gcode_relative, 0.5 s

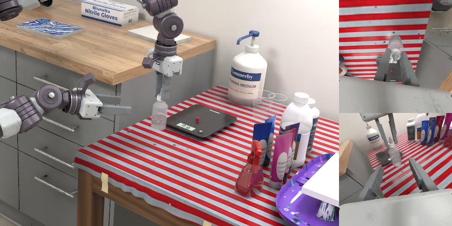R 477 301 886, 46 87 -18, 89 -46 0, 66. L 527 413 892, 0 -1 -100, -96 26 0, 24. Camera 1394 -843 1507, -51 77 -40, 81 58 9

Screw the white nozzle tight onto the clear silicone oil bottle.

T1 G91 G1 X0.1 Y-0.4 Z0.0
T2 G91 G1 X3.2 Y8.6 Z-36.8 A0.0 B0.0 C0.0 S0.0
